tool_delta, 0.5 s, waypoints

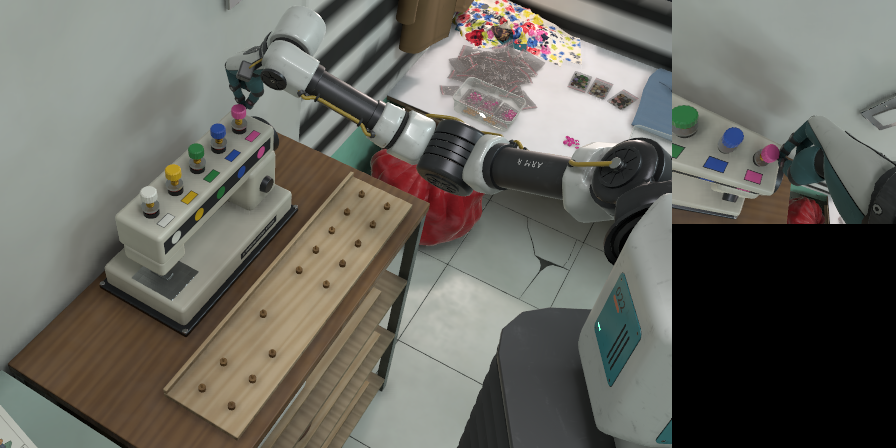R -92 942 1111, 1 100 1, -76 0 65, 0, tips 11 46 121, 18 52 125, 6 43 65, -10 40 58, -21 40 53. Base. Camera 1207, 5 75 66, 100 -7 0

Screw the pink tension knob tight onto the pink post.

R503500500500500500524t503475502i498522502m500500508r500500507l500499507 B500500500
